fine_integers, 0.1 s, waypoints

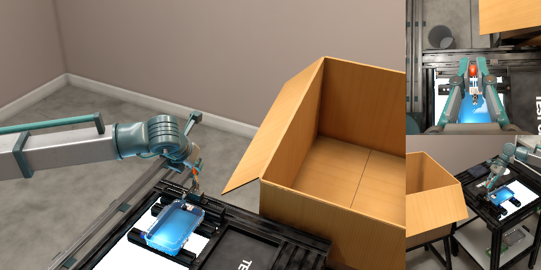R 737 558 185, 0 63 -78, 100 0 0, 9. Camera 1198 -271 911, -39 73 -56, 88 47 1
73674,55794,18456,-18278,-18284,-6470,876

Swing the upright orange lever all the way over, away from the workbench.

73681,57771,18075,-19725,-19694,-4506,0
